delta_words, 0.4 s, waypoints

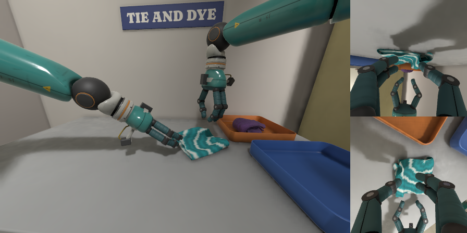R 115 115 387, -6 100 -1, 41 1 -91, 28, tips 0 -23 145, 12 22 146, -12 22 146. L -8 165 333, 76 58 29, -39 4 92, 42, tips 0 30 145, 12 -29 146, -12 -30 146. Base. Head 6 17. Camera 208, 0 29 96, 100 0 0

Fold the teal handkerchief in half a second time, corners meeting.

R right 0 open 1t500500500i500500500m500500500 L right 5 near 16 tipaway 0 close 2t500499501i500501500m500502500 B500500500
